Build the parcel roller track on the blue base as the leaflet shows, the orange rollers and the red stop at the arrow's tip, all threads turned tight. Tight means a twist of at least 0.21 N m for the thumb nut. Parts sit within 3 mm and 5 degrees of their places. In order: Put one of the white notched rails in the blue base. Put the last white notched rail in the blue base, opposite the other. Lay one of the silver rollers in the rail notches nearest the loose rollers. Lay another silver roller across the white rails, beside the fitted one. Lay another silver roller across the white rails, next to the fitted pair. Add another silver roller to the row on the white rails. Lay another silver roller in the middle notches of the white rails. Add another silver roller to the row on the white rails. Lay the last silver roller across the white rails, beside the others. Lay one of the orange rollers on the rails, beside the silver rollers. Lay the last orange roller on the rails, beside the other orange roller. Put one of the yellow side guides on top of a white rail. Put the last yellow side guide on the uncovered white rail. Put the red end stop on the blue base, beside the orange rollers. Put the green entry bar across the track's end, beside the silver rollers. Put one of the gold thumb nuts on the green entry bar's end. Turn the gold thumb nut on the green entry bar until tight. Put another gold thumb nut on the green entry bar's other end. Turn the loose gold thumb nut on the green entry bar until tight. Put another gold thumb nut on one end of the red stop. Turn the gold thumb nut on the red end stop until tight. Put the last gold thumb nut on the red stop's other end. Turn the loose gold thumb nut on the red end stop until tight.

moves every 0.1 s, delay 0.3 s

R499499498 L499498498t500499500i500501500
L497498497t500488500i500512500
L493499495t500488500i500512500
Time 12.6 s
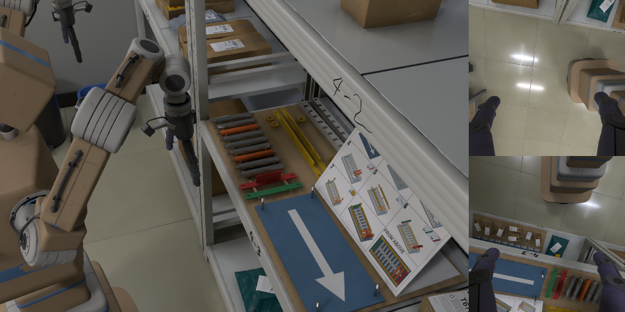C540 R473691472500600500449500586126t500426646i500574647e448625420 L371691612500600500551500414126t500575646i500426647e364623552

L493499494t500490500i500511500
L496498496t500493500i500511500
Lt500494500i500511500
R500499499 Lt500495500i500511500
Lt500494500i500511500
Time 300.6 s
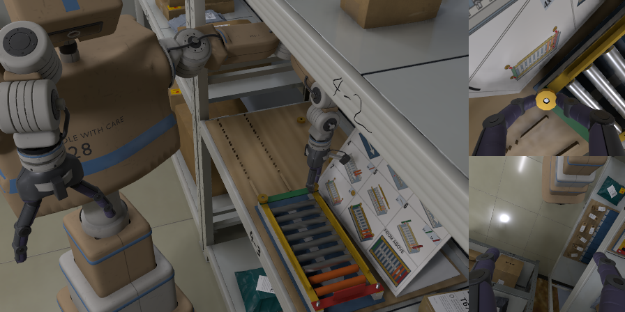C540 R439648378500600500577500563126t500426646i500574647e386583394 L560745512500600500452500412021t500519645i500481646e538650553

L499497501500510500500
L499498500500499500500
hold
hold
hold
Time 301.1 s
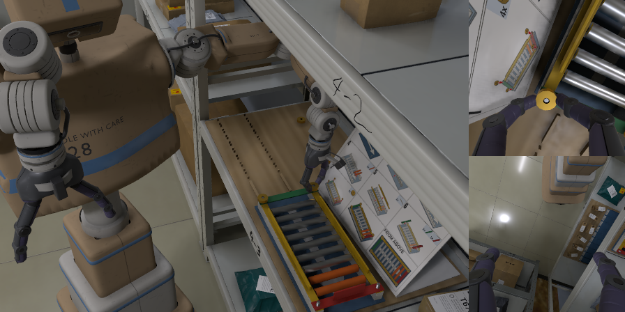C540 R439648378500600500577500563126t500426646i500574647e386583394 L560745512500600500429500429021t500519646i500481646e537650554

hold
Lt500479490i500530486
Lt500492497i500512496
Lt500501500i500499500
Lt500503500i500497500
Lt500504500i500496500
Lt500507500i500494500
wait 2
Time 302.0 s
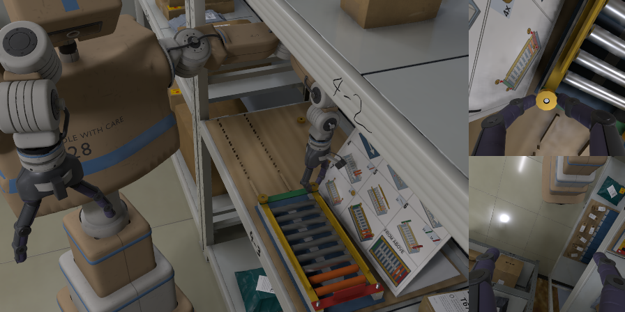C540 R439648378500600500577500563126t500426646i500574647e386583394 L560745512500600500433500426027t500522646i500478646e538650553

L498498500
L498491501
L498482503500499499500
L497476510500495500500
L496475520500490500500
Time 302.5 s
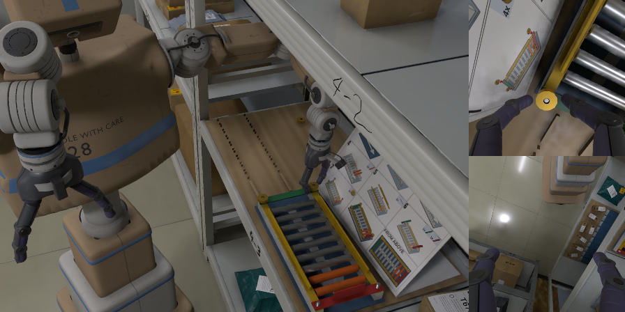C540 R439648378500600500577500563126t500426646i500574647e386583394 L560745512500600500432500426039t500528646i500473646e537650554

L494483536500481500500
L493491551500473500500
L491496559500469500500
L491498559500469500500
L491498560500468500500e473480522
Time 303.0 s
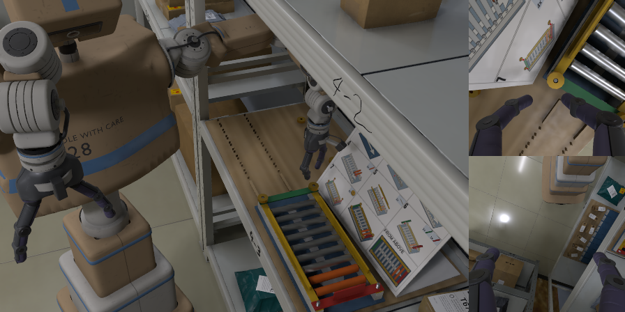C540 R439648378500600500577500563126t500426646i500574647e386583394 L558735523501600500449500414039t500528646i500473646e530641565

L491498559500469500500e474485519
L492498555500471500500e477490516
L492498549500475500500e481493512
L493498542500478500500
L495498534501482500500
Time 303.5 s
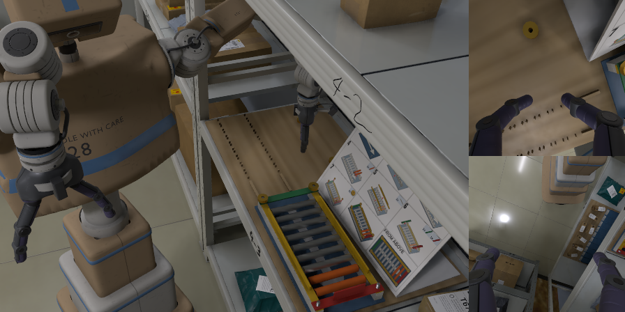C540 R439648378500600500577500563126t500426646i500574647e386583394 L554735554500600500503500400039t500528646i500473646e515630577

L496498527501486500500
L496499519500490500500
L497499511500494500500
hold
hold
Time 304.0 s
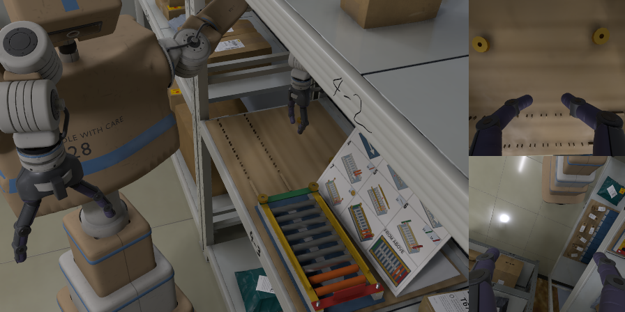C540 R439648378500600500577500563126t500426646i500574647e386584394 L551735573500600500537500407039t500528646i500473646e510628580

hold
hold
B500500499
B503506490
B509516474
B514525458
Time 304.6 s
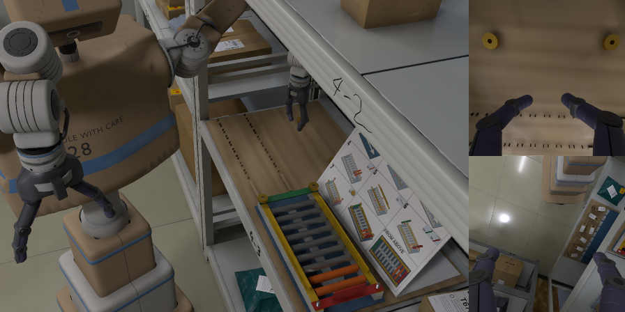C540 R439648378500600500578500563126t500426646i500574647e386584394 L551735574500600500540500408039t500528646i500473646e509628580

B516528450
B516527453
B512520466
B505509484
hold
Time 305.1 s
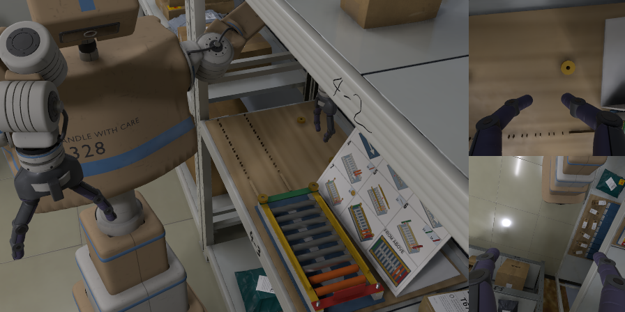C540 R439648378499600500586501552126t500426646i500574647e389584401 L577736557499600500527500404039t500528646i500473646e536629567

L495496502
hold
hold
hold
hold
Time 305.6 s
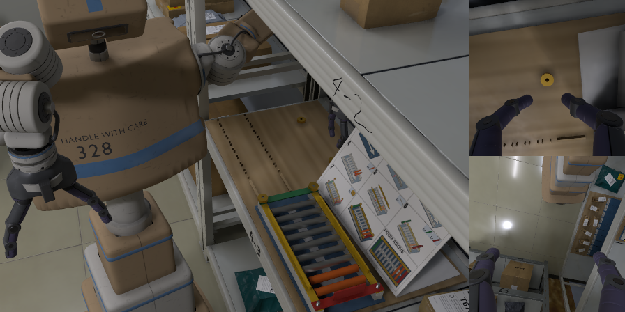C540 R437648378500600500587500549126t500426646i500574647e388584402 L580734553500600500524500403039t500528646i500473646e541628565

L497497500500500499500
hold
hold
hold
L499504500
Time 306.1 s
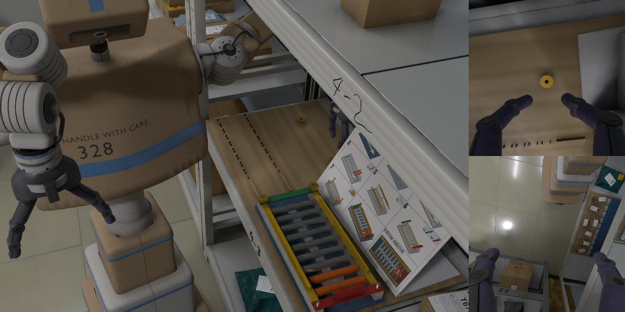C540 R438648378500600500587500549126t500426646i500574647e389584402 L581735552500600500524500403039t500528646i500473646e541628565

L499509501
L499517501
L499524501
L499528501
L499528501
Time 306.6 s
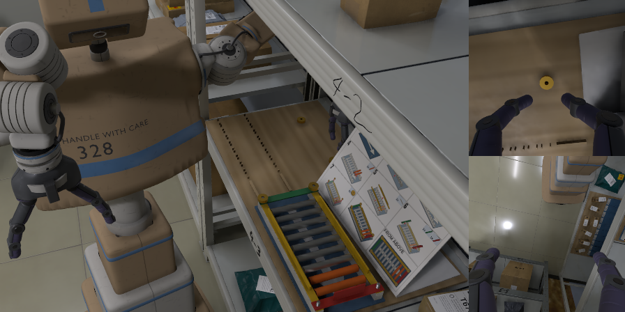C540 R438648378500600500587500549126t500426646i500574647e389584402 L581739552500600500524500403039t500528646i500473646e542630564

L499523501
L499518500
L499511500
L498505500
hold
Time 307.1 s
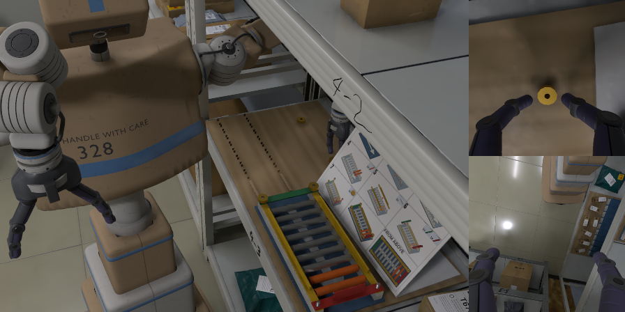C540 R438648378500600500587500549126t500426646i500574647e389584402 L581753553500600500524500403039t500528646i500473646e548638560

hold
L499499500
hold
Le498504503
L499498501e496507505
Le494511507
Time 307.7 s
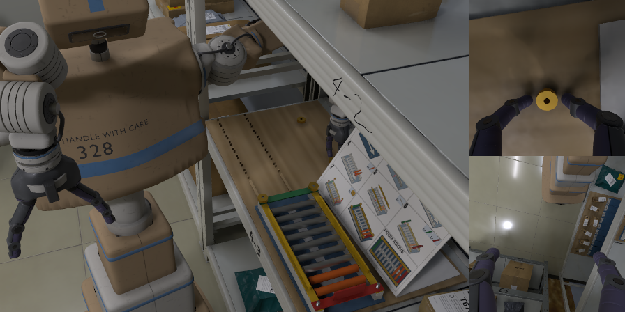C540 R438648378500600500587500549126t500426646i500574647e389584402 L581755553500600500524500403039t500528646i500473646e549639559

Le492513509
Le492514509
Le493515508
Le492516507
Le490518507
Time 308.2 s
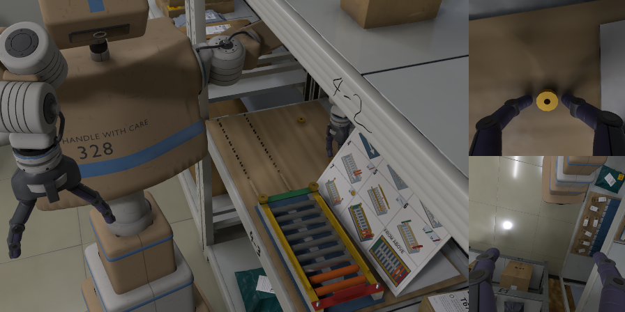C540 R438648378500600500587500549126t500426646i500574647e389584402 L581755553500600500524500403039t500528646i500473646e545644563

Le493518505
hold
hold
Lt500499500
Lt500496500i500504500
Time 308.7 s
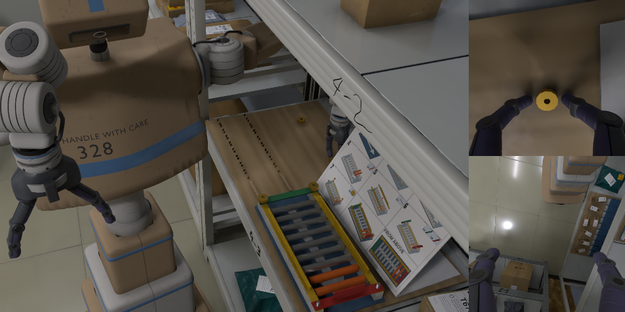C540 R438648378500600500587500549126t500426646i500574647e389584402 L581755553500600500524500403039t500528646i500473646e541651567

hold
Lt500496500i500504500
Lt500496500i500504500
Lt500496500i500504500
Lt500496500i500504500
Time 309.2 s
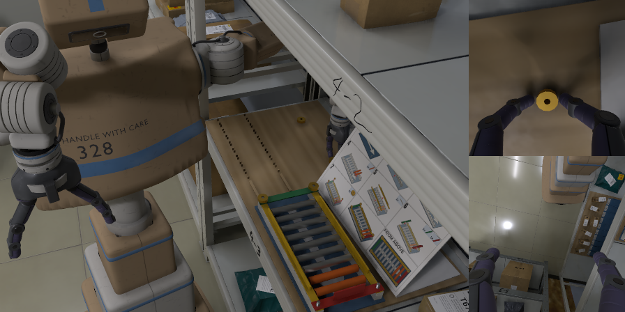C540 R438648378500600500587500549126t500426646i500574647e389584402 L581755553500600500524500403032t500525646i500476646e541651567

Lt500500501i500500501
Lt500496498i500506498
Lt500492497i500512496
Lt500489496i500516494
hold
Lt500490497i500516495
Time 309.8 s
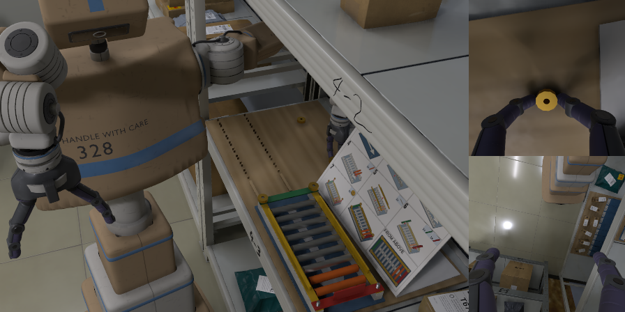C540 R438648378500600500587500549126t500426646i500574647e389584402 L581755553500600500524500403025t500521646i500479646e541651567

L498495500
L498489500
L499480500i500515495
L499471501e493492506
Re503500501 L491463500499498500500e486490511
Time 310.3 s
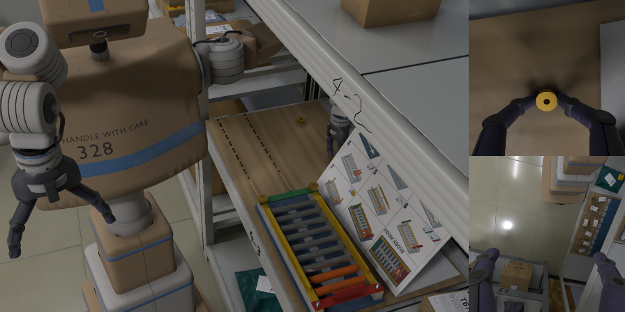C540 R438648378500600500587500549126t500426646i500574647e389584402 L581754553500600500524500403023t500520646i500480646e540650567

L478459500500495500500e478481515
L463467494500492500500e475480514
L452483484500489501500e478480512
L456495467499485501500
L467499450499481501500
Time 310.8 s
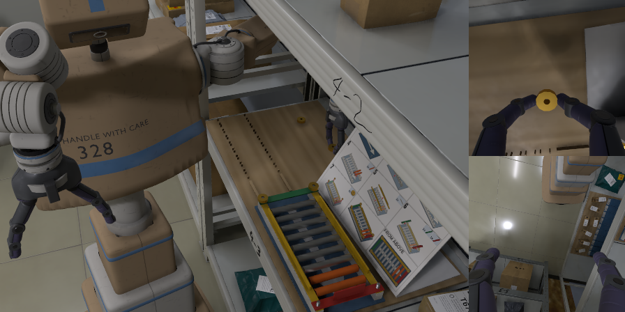C540 R438648378500600500587500549126t500426646i500574647e389583402 L576738552501600500529500404023t500520646i500480646e530642574

L480499440499481501500e532501481
L487499436500482501500e546500470
L490499435500484501500e550505462
L492498435499485500500e548511455
L493498435499485500500
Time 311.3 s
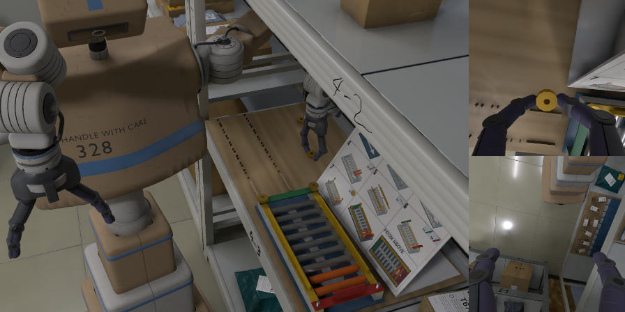C540 R438648378500600500587500549126t500426646i500574647e389583402 L560736533501600500552500415023t500520646i500480646e534640572

L493498434499484500500
L493499436499485501500
L494498437499485501500
L494498436500485500500
L493498435500485500500e514502427
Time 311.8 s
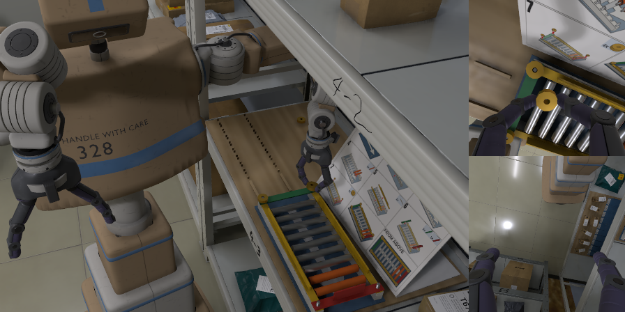C540 R438648378500600500587500549126t500426646i500574647e389583402 L556736495500600500576500435023t500520646i500480646e562646540

L492498436499485500500e507491429
L494497437499485499500e500487432
L494497438499486499500e494492435
L493498436499486500500e487492436
Re503500500 L494498437499485500500e481494438
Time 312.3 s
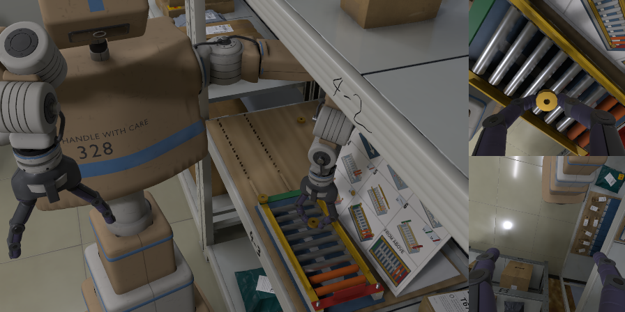C540 R438648378500600500587500549126t500426646i500574647e388584402 L554736461499600500590501457023t500520646i500480646e569645504

L494498440499486499500
L494499447499487499500
L494500453499488499500
L496504462499490500500
L497507472499494500500
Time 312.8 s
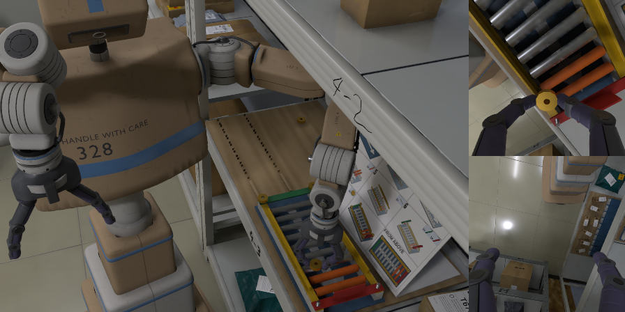C540 R438648377500600500587500549126t500426646i500574647e388583403 L552736428500600500598500482023t500520646i500480646e559643473

L498509483499497499500
L498508493
L499505499
hold
L499499501
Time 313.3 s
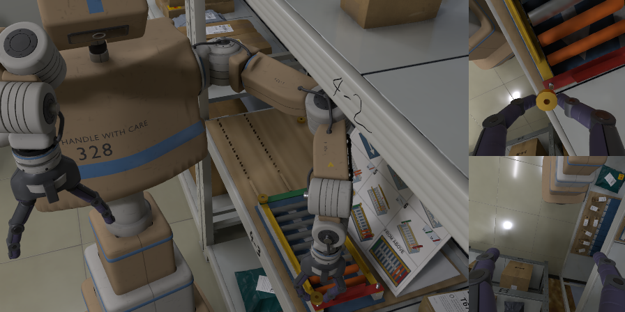C540 R438648377500600500587500549126t500426646i500574647e388583403 L551740412500600500600500495023t500520646i500480646e550647461

hold
hold
L500498502
L501499504
L502499506
L502499507501500500500
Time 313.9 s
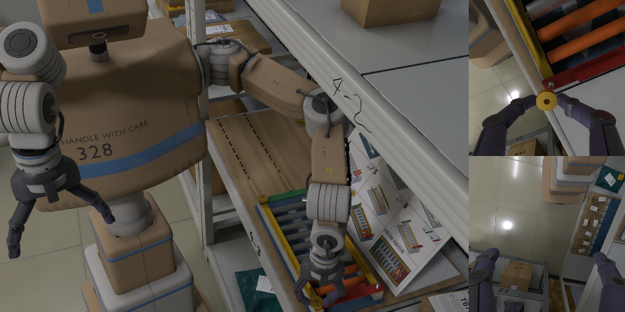C540 R438648378500600500587500549126t500426646i500574647e388583403 L551741412500600500600500495023t500520646i500480646e551648461

L502498506
L502498505
L501499504
L500500503
L499500502
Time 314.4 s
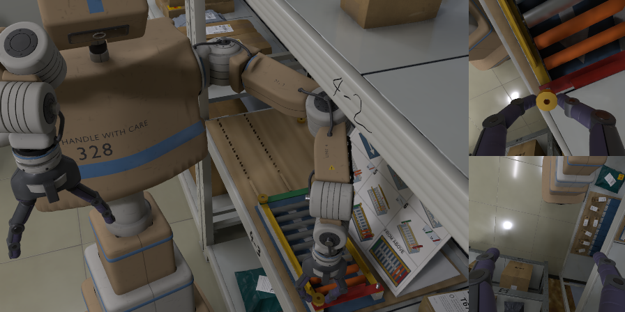C540 R438648378500600500587500549126t500426646i500574647e388583403 L552741414500600500600500495023t500520646i500480646e552648463

L499501501
L499502501
L499503501
L499503501
L499503501
